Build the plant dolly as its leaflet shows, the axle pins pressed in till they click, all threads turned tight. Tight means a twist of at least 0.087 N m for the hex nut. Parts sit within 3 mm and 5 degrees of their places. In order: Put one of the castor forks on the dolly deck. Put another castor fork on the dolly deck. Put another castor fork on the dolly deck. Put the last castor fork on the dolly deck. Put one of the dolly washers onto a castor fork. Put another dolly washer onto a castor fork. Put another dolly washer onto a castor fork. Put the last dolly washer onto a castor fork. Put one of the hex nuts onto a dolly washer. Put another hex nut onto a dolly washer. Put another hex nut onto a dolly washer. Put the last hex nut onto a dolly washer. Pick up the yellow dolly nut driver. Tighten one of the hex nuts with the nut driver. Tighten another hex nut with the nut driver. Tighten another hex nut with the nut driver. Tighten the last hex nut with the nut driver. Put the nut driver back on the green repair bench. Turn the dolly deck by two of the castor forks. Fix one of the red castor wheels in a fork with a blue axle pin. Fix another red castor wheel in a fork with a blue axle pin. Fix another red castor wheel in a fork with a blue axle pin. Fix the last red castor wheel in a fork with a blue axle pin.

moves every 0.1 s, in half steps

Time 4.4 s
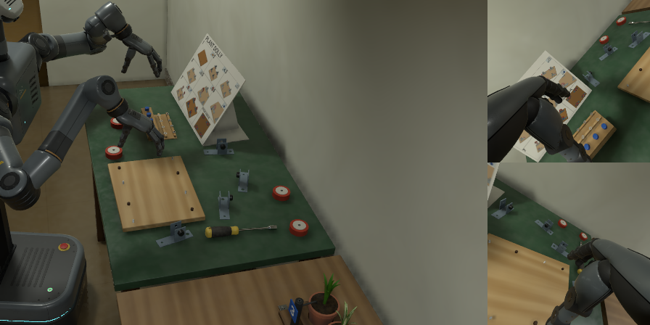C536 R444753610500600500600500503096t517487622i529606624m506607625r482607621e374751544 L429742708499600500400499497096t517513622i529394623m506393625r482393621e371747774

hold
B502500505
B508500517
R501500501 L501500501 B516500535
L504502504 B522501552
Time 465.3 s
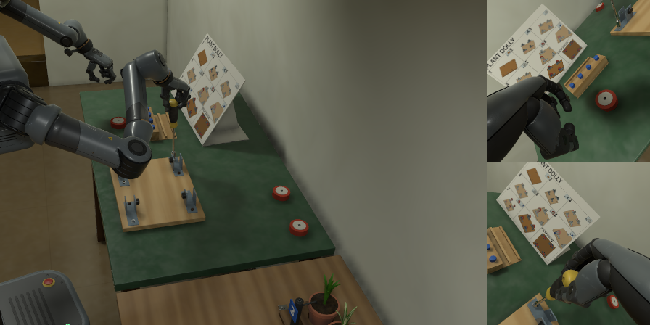C536 R462749665497600503573501569024t519527626i525566626m506568621r486543556e446729559 L387773738500600500400500497008t517471607i525436609m506456575r487460567e288683715

R504496493503380500500
R506496497503382500500
R506496500501384501500
R506496500501382501500
R506494500501380501500t506542482
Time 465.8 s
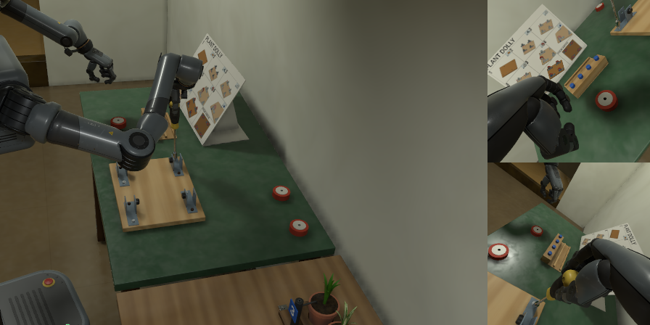C536 R464750663496600498462500592024t519527626i525566626m506568621r486543556e448722562 L387773738500600500400500497008t517471607i525436609m506456575r487460567e288683715

R504498501501380501500
R503502503500398503500e488450607
R500510503499442501500
R497514500499500499500
R497512494499562499500
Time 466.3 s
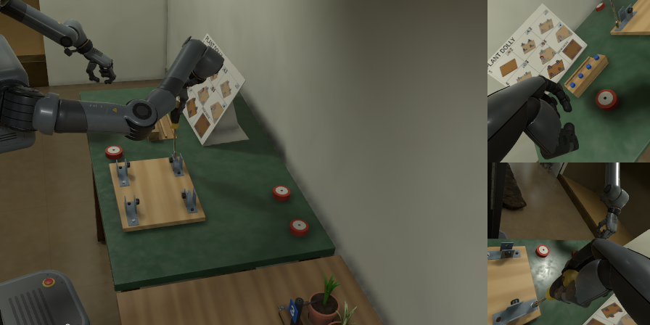C536 R464750665497600496413499550024t521527626i525567626m506567621r486543556e447714581 L387773739500600500400500497008t517471607i525436609m506456575r487460567e288683715

R499512493500606500500e508558388
R497512494500620500500
R496512499500620500500
R493514504501616501500
R491512506501612501500
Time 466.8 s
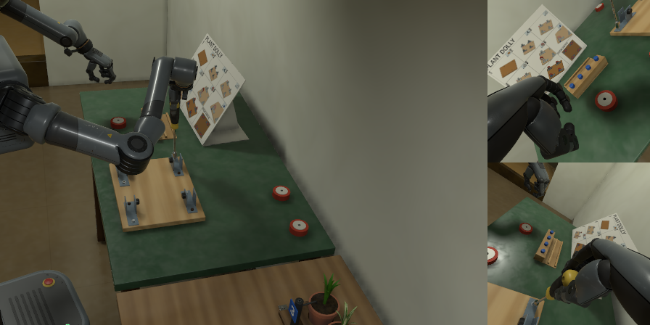C536 R463750664495600500498500600024t521527626i525566626m506567621r486543556e448724556 L387773738500600500400500497008t517471607i525436609m506456575r487460567e288683715

R493512504501614501500
R496512504500616500500
R496510507500618500500
R497506508500612500500
R499498507500572500500
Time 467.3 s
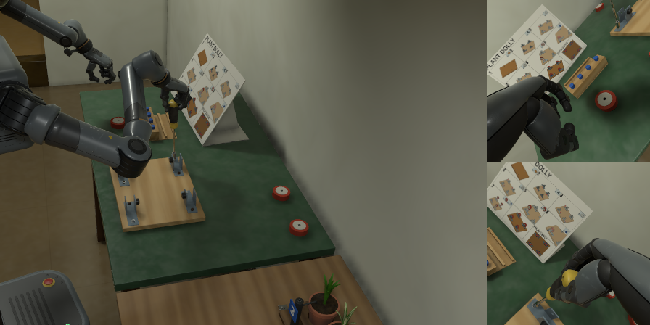C536 R462750665498600504580499560024t521527626i525566626m506567621r486543556e445730563 L387773738500600500400500497008t517471607i525436609m506456575r487460567e288683715

R499492504500520500500
R501492496500456500500
R501494490500406500500
R500496489501386501500
R501496493503384500500
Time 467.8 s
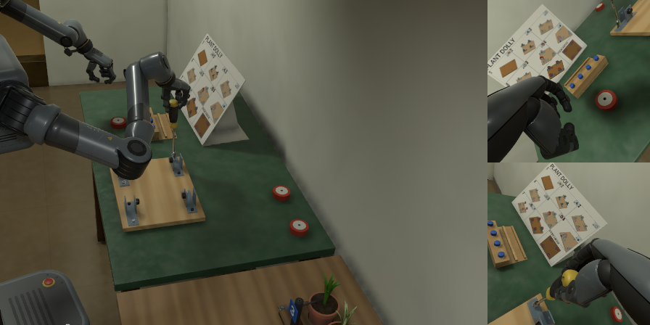C536 R462750665496600502563501578024t521527626i525567626m506567621r486543556e446727557 L387773738500600500400500497008t517471607i525436609m506456575r487460567e288683715

R504496496503386500500
R506496497501386501500t503542482i498476491
R507496499501384501500
R506496500501380501500
R504496501501378501500
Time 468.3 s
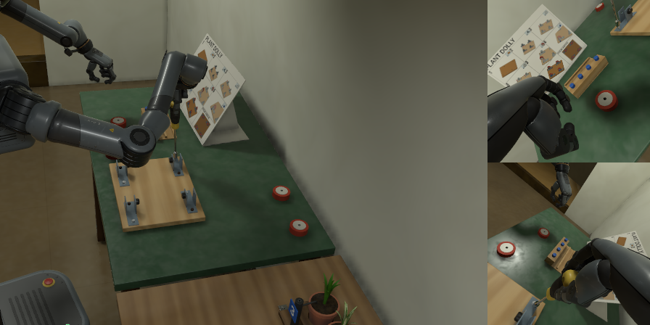C536 R464750663496600497452501588024t520527626i525566626m506568621r486543556e449720565 L387773738500600500400500497008t517471607i525436609m506456575r487460567e288683715

R503498503501382501500
R500498503501420501500e491458588
R499498501499468501500
R500498497
hold
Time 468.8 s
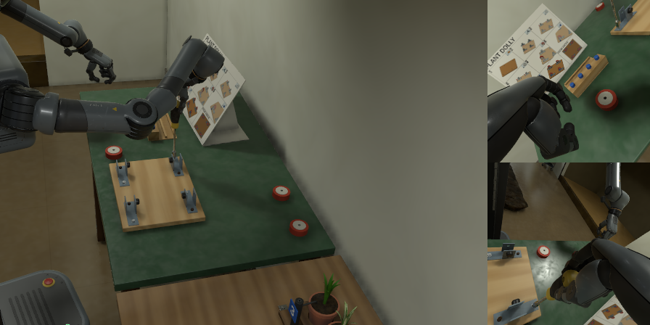C536 R464750664496600495411499546024t520527626i525566626m506568621r486543556e447712582 L387773739500600500400500497008t517471607i525436609m506456575r487460567e288683715

hold
hold
R497508503
R496516501501508499500
R496512499501550499500
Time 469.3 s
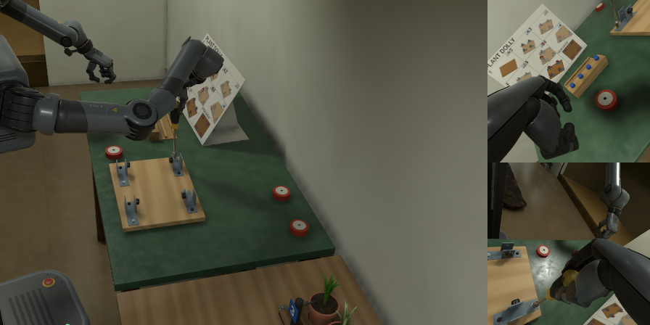C536 R464750664497600496413499548024t520527626i525566626m506568621r486543556e447713581 L387773738500600500400500497008t517471607i525436609m506456575r487460567e288683715

R499512496500594500500
R499512496499614501500
R496512499500616503500
R494514503501612501500e491534422
R493512504500610500500e485544453
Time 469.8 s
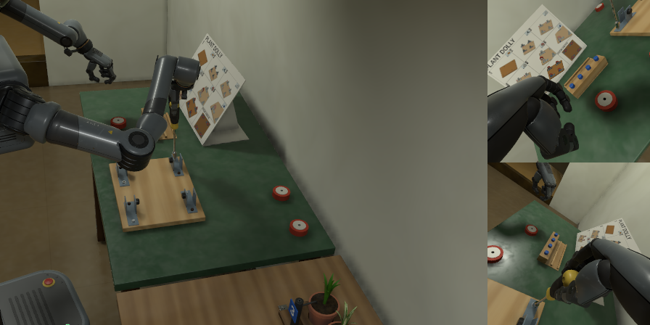C536 R463750664495600500490500599024t520527626i525566626m506568621r486543556e448722557 L387773738500600500400500497008t517471607i525436609m506456575r487460567e288683715

R494512506500612500500e485542482
R497512506501614501500e486536508
R500510506501616501500
R501508507500618500500
R501502507499590499500
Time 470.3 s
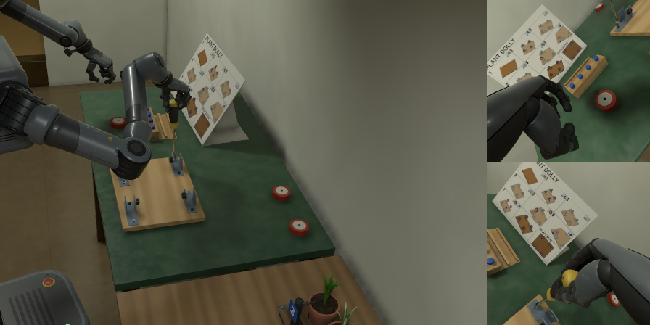C536 R462750666496600505575500566024t520527626i525566626m506568621r486543556e445730562 L387773738500600500400500497008t517471607i525436609m506456575r487460567e288683715

R499494504499542499500
R500492500500480500500
R500494492500424500500
R502496487500390500500
R501496490500380500500
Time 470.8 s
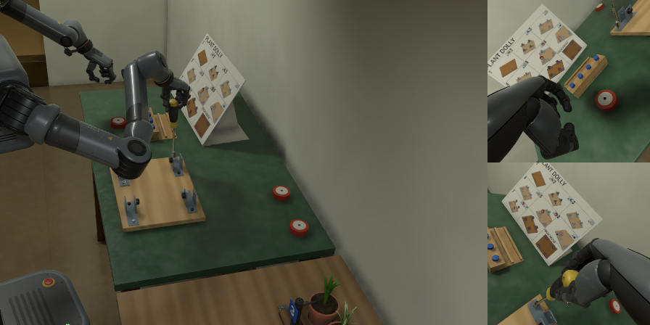C536 R462750666497600503570500572024t520527626i525566626m506568621r486543556e446729558 L387773738500600500400500497008t517471607i525436609m506456575r487460567e288683715

R503496494501382501500
R504496499503384500500
R506496497503384500500
R506496497501380501500
R504496499501378501500
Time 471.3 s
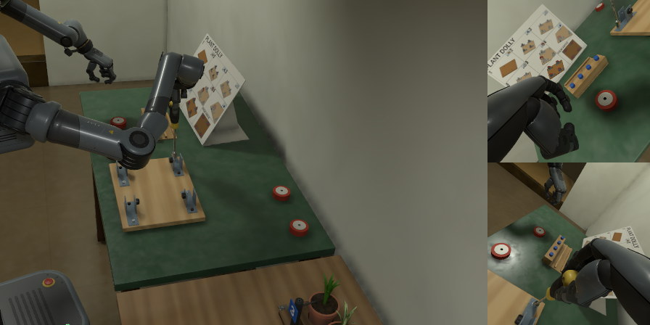C536 R463750664496600497458501591024t520527626i525566626m506568621r486543556e448721563 L387773738500600500400500497008t517471607i525436609m506456575r487460567e288683715

R504498501501378501500e496446616
R503504503501406501500
R501510501500454500500
R497514497500514500500
R497514494497572500500
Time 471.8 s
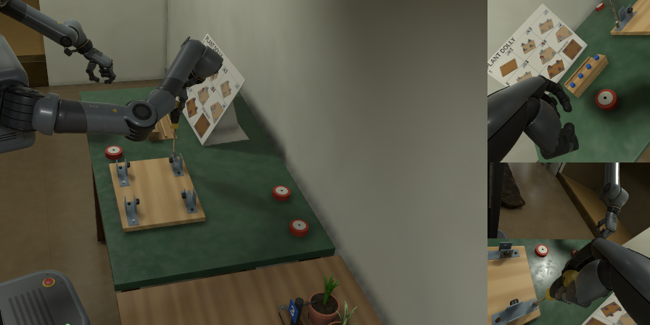C536 R464750665497600497415499552024t520527626i525566626m506568621r486543556e447714580 L387773739500600500400500497008t517471607i525436609m506456575r487460567e288683715

R500512494499608501500e508552391
R499512499501618501500e499548391
R496514501500616500500e494534408
R493514504500612500500e491526433
R493514504501610501500
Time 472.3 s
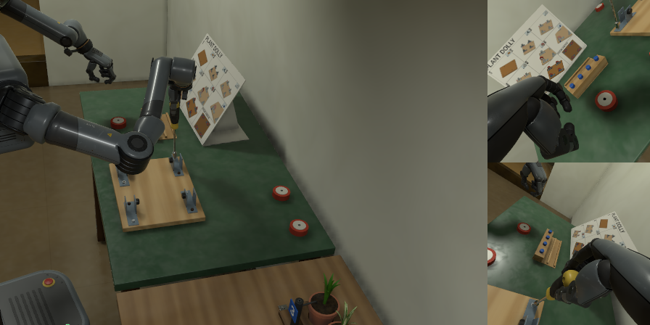C536 R463750664496600500500500600024t520527626i525566626m506568621r486543556e448724556 L387773738500600500400500497008t517471607i525436609m506456575r487460567e288683715

R496514504501612501500
R497512506501616501500
R499510507501620501500
R500506508500610500500
R500498506500566500500
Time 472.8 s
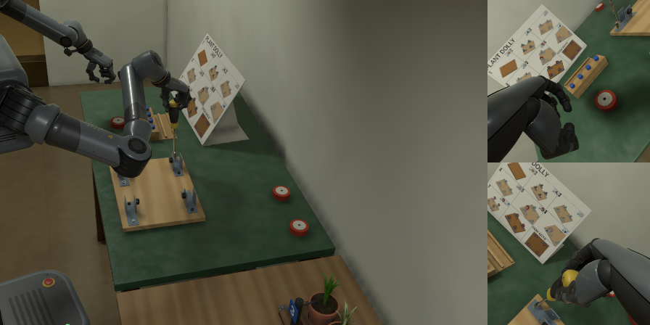C536 R462750666497600505582499558024t520527626i525566626m506568621r486543556e445730564 L387773738500600500400500497008t517471607i525436609m506456575r487460567e288683715

R499492501500512500500t506543482i498477492
R501492496500450500500
R500494492500404500500
R500498489500386500500
R501498493500386500500
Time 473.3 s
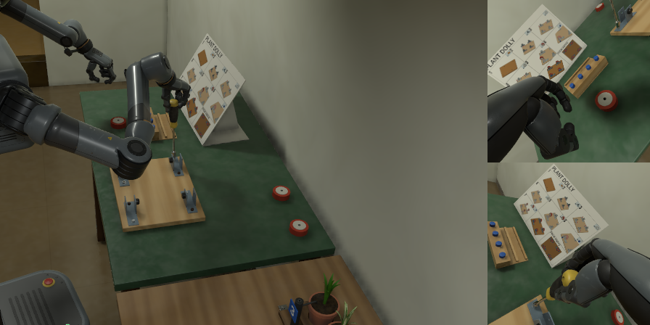C536 R462750665496600502552500585024t521527626i525567626m506567621r486543556e446727556 L387773738500600500400500497008t517471607i525436609m506456575r487460567e288683715

R503498497501388501500
R504496499501388501500
R506496497501386501500
R506496497501384501500
R504498499501380501500t504542482
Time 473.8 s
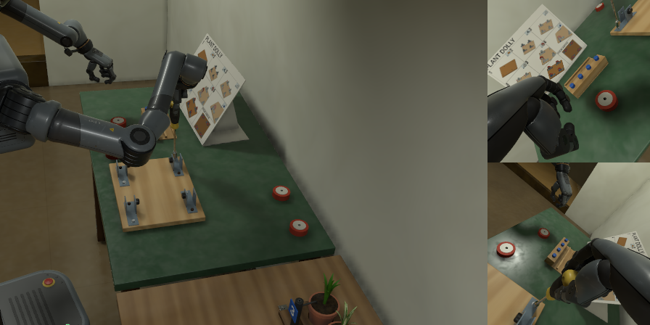C536 R464750664496600497452500588024t521527626i525567626m506567621r486543556e449720565 L387773738500600500400500497008t517471607i525436609m506456575r487460567e288683715

R503500503501382501500e492448617
R500506503500420503500
R499512501
R497514497499534499500
R499514493499588499500e511550402
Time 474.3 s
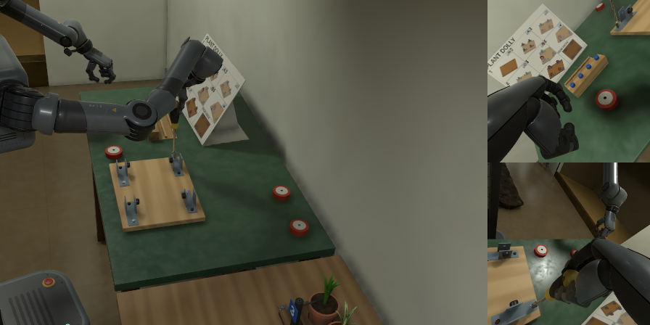C536 R464750665497600496417499556024t520527626i525567626m506567621r486543556e448714579 L387773739500600500400500497008t517471607i525436609m506456575r487460567e288683715

R499514493500612500500
R499514499500618500500
R494514503499616501500e488546419
R491514506500616503500e481554452
R494514506501618501500e480546477
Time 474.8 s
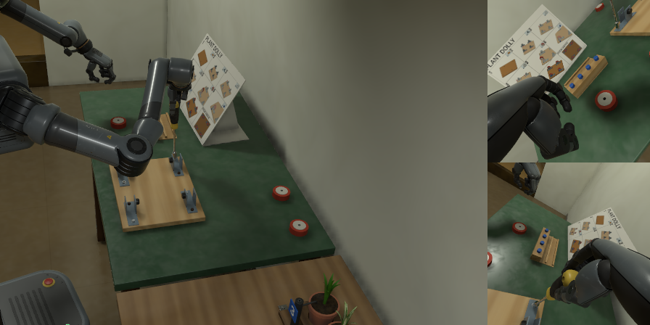C536 R463750664495600500496500600024t521527626i525566626m506567621r486543556e447726556 L387773738500600500400500497008t517471607i525436609m506456575r487460567e288683715

R497514506500620500500e484536507
R499512507500620500500
R500508508500622500500
R499502507500592500500
R499496504501542499500
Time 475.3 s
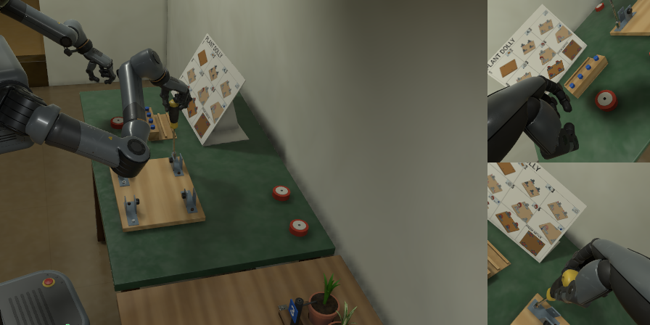C536 R462750666498600504589500546024t520527626i525566626m506567621r486543556e444733567 L387773738500600500400500497008t517471607i525436609m506456575r487460567e288683715

R499492499500480500500
R499494493500424500500
R501496490500390500500
R503496492503380500500
R503496494503382500500
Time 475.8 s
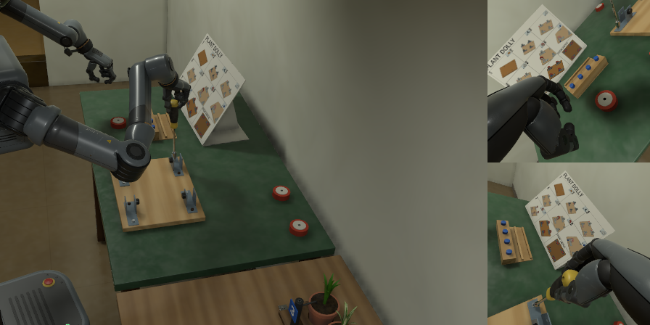C536 R462750665496600501542501591024t520527626i525567626m506567621r486543556e445729557 L387773738500600500400500497008t517471607i525436609m506456575r487460567e288683715

R504498496501384501500
R506496497501384501500
R504494499501382501500
R503496500501380501500t503542482
R504498501501378501500e496444613
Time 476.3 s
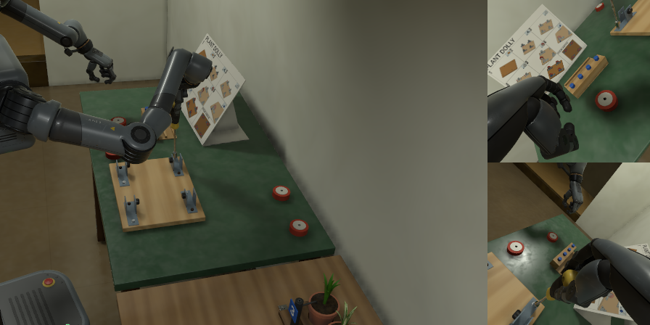C536 R464750664496600497439500579024t520527626i525566626m506568621r486543556e448720570 L387773738500600500400500497008t517471607i525436609m506456575r487460567e288683715

R501498501501406501500
R500496500500454500500
R499498499
hold
hold
